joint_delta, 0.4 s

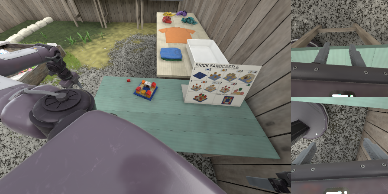R joints 159 67 -138 141 -84 28 110, 315 -265 286, 0 0 -100, 70 -71 0, 110. L joints 73 117 -97 81 -69 11 -7, 143 700 114, 0 0 -100, 88 47 0, 45. Torso joints 700. Base. Head 39 55. Camera 107 48 660, 44 36 -82, 63 -78 0

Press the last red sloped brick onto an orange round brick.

R499499500499501500500500 L488476523514493492483500 B500500500 E499500
